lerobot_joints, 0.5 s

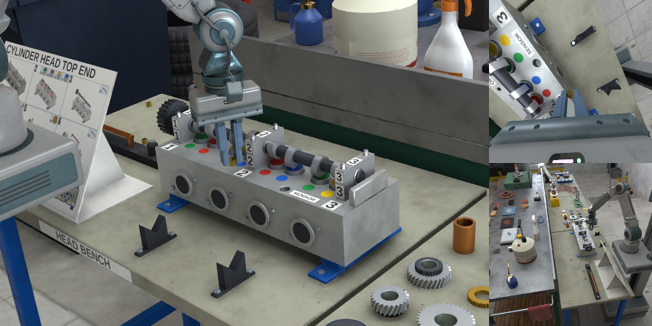R joints 81 34 31 116 -29 38 -94, 310 -374 169, -1 0 -100, -90 45 0, 12. Torso joints 601. Base. Camera -470 -1262 712, 61 67 -43, 71 -70 -9
{"j1.pos": 81.2, "j2.pos": 33.9, "j3.pos": 31.3, "j4.pos": 115.9, "j5.pos": -29.0, "j6.pos": 37.9, "j7.pos": -94.3, "grip.pos": 11, "t1.pos": 601.0, "forward.pos": 0.0, "left.pos": 0.0, "turn_left.pos": 0.0}

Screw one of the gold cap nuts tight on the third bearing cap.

{"j1.pos": 85.9, "j2.pos": 45.6, "j3.pos": 41.4, "j4.pos": 90.0, "j5.pos": -34.1, "j6.pos": 57.4, "j7.pos": -136.1, "grip.pos": 8, "t1.pos": 601.0, "forward.pos": 0.0, "left.pos": 0.0, "turn_left.pos": 0.0}
